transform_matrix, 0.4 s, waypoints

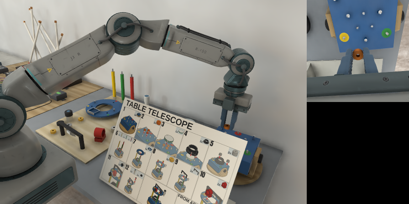R 580 -420 187, 0 1 -100, 4 -100 -1, 20. Base. Camera -124 -622 619, 72 53 -45, 60 -80 1
matrix: 0.999 0.042 -0.003 0.580 0.042 -0.999 0.008 -0.420 -0.003 -0.008 -1.000 0.187; gripper: 0.020
base: 0.000 0.000 0.000

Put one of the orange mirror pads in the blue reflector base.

matrix: 0.999 0.041 0.000 0.573 0.041 -0.999 0.007 -0.436 0.000 -0.007 -1.000 0.177; gripper: 0.016
